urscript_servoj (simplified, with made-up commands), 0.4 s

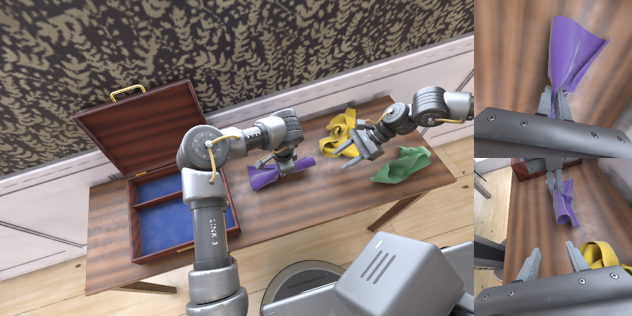R joints 97 56 -110 114 -36 20 65, 476 -194 84, 0 70 -71, 100 -1 0, 50. L joints 106 -3 -115 88 -64 16 91, 515 0 52, 1 0 -100, 100 -1 1, 9. Torso joints 608. Base. Camera 128 145 883, 51 -1 -86, -26 -95 -15
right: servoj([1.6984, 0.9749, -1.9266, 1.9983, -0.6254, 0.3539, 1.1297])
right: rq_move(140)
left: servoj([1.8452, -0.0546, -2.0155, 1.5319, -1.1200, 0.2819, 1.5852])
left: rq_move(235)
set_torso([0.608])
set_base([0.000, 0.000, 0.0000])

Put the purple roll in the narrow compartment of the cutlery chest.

left: servoj([1.9188, -0.0239, -1.9383, 1.7072, -1.1616, 0.2234, 1.7197])
left: rq_move(240)
